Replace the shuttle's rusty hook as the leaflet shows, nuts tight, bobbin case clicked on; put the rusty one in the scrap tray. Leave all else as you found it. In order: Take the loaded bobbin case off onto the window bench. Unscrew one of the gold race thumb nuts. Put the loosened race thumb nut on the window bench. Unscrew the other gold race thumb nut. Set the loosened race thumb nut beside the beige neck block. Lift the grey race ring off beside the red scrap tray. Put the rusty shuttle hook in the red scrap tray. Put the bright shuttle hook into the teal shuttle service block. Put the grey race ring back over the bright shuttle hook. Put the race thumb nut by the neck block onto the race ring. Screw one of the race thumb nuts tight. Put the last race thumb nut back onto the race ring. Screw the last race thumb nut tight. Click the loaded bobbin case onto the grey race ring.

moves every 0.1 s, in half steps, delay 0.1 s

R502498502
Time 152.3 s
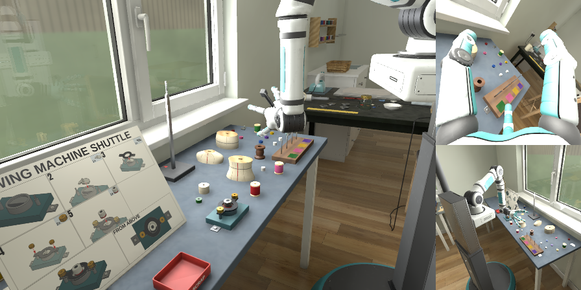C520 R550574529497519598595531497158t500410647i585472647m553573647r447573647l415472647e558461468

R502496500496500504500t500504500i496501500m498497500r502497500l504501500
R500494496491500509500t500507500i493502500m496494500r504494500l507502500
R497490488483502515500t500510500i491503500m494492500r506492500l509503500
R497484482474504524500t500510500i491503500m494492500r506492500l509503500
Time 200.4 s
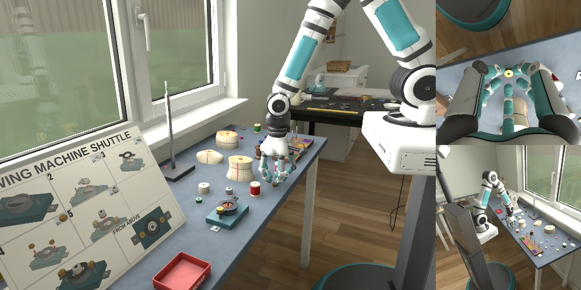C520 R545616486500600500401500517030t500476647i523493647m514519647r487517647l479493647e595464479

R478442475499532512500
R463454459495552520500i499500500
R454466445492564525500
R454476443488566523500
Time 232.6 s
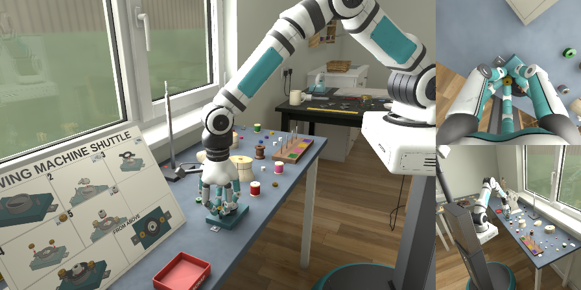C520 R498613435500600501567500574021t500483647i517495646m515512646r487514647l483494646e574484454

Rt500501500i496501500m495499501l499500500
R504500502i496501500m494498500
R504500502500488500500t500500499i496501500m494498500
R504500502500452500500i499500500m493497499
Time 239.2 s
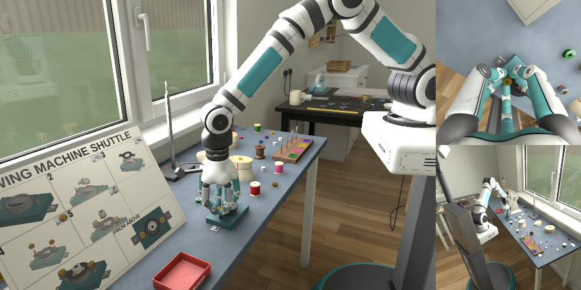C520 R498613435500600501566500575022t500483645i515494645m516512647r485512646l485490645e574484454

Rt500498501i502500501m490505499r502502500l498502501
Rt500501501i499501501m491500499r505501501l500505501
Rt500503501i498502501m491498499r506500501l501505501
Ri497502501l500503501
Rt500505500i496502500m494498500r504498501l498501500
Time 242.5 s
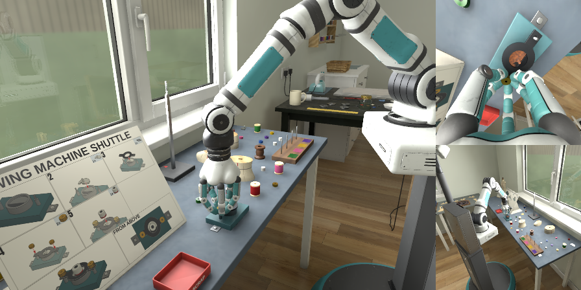C520 R500613435501600500575499434010t500484646i510503645m505508647r491511646l483495646e574484454

R496496500500438502500
R496494500500466502500i490500495m493487492r504491495
R496494500500480502500
R496494500500488502500m495485492l510504495
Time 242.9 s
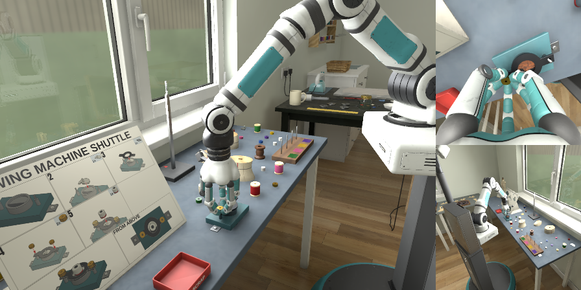C520 R500613435501600500595499469011t500484646i510502645m503510647r491511646l482496646e574484454

hold
Rm496484491r505490494l510505495
hold
Rm497483490
Rt500504498i494499497m498491495r503495497l505503497
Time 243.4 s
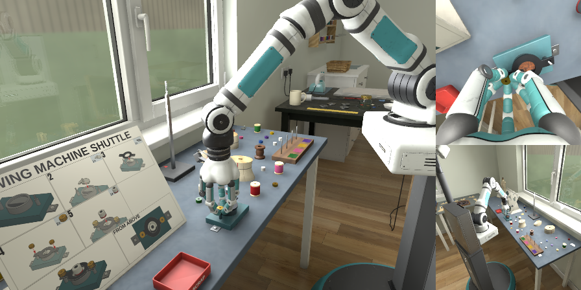C520 R500613435501600500596499472011t500484646i510502645m503510647r490511646l482496646e574484454

Rt500501500i499500500m500499500r500499500l501500500
Rt500499500i501500500m500501500r500501500l499500500
R498494498498500502500r499500500
R498496500498522502500t500499499i500498499m500500499r499500499l499500499
R500496500500562500500t500499499i500498499m500500499r499500499l498499499
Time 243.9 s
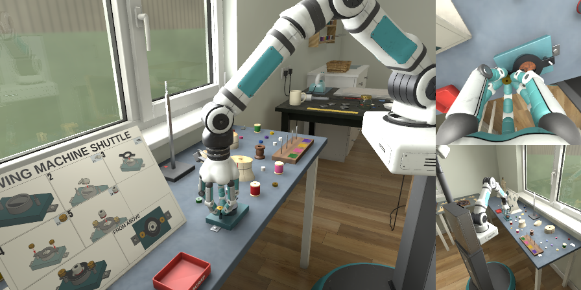C520 R499613435501600500596499471015t500483646i512503646m505512648r490513647l482495646e574484454

R500496500500592500500t500496500i503497499m502502499r498503499l496499500
R500498500500602502500t500497500m502503499l497499500
R500498502500604500500t500499500l499500500
R502498502500604500500t500501500r499500500l501500500
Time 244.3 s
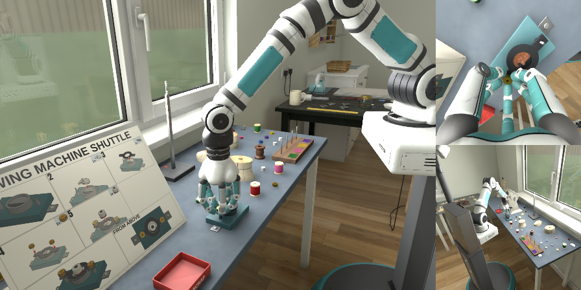C520 R499613435500600500562500422020t500480646i514501645m506514647r488514646l479495646e574483454

R502498502500602500500m499500500l502501500
R502498500500602500500i499500500m499499500
R502498500500604500500
R502498502500604500500
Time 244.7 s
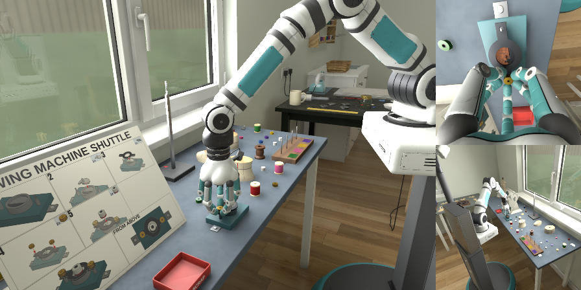C520 R499613435500600500488500401021t500481646i515500645m507516647r487515646l480495646e574483454

R500498502500604500500i499501500
R500498502500604500500
R502498502500604500500i498501500m499499500
R502498502500604500500
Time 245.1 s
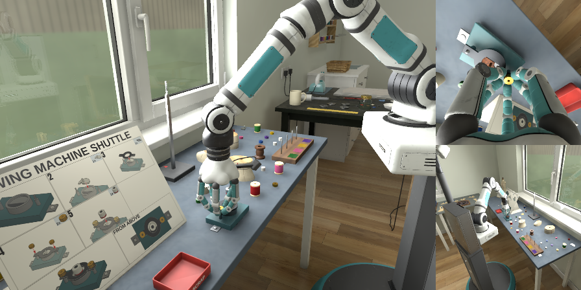C520 R499613435500600500415500447021t500481646i516500646m507515647r487515646l481495646e574483454

R502498502500604500500i497502499
R502498502500604500500
R502498502500602500500i497502498
R502498502500602502500
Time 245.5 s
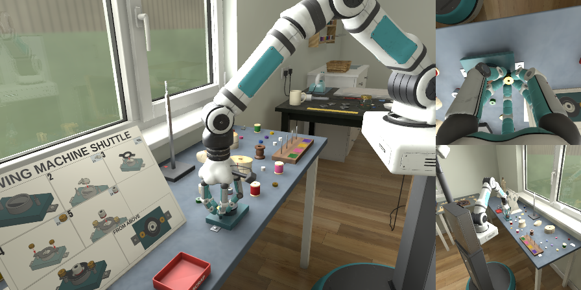C520 R499613435500600500401500513021t500481646i516500647m507515648r487515646l481495646e574484454

R502498502500604502500
R502498502498604500500i496501498
R502498502498604500500
R502498502500604500500
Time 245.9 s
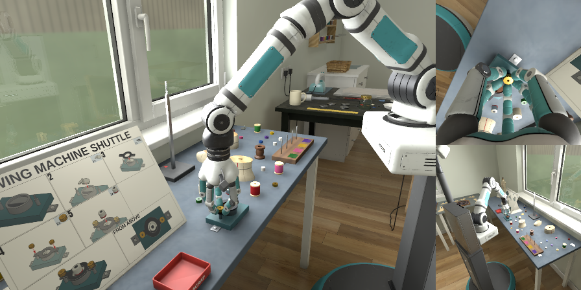C520 R499613435500600500439500580020t500481646i515501646m507515648r487515646l481495646e574484454

R504498502500604500500i496500498
R504498502500604500500
R502498502500604500500
R502500502500604500500
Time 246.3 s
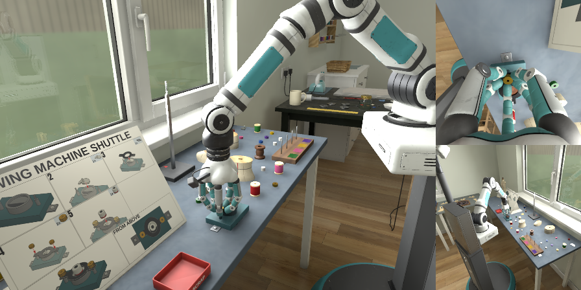C520 R499613435500600500515500599020t500481646i515500646m506514648r487515646l481495646e574484454

R504500502500584500500i497502498
R506500502500542500500i499501499m497502499
Ri500501500m496502499
Ri501501500
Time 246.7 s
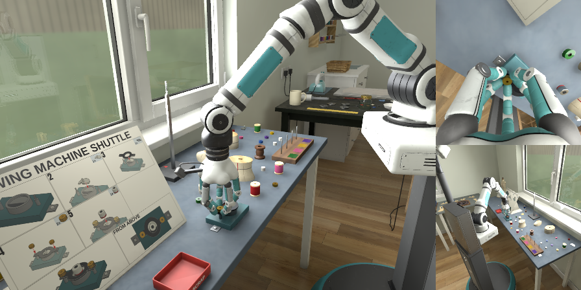C520 R498613435500600501567500575021t500481646i514499645m511512648r487515646l481495646e574484454

Rm495503499
Rt500501501i498497501m495497499r502500501l502499501
Rt500503501i496497501m494496499r503499501l503499501
Rt500504501i496498501r503498501l504500501
Rt500505500i500499500m493495499r503497500l505501500
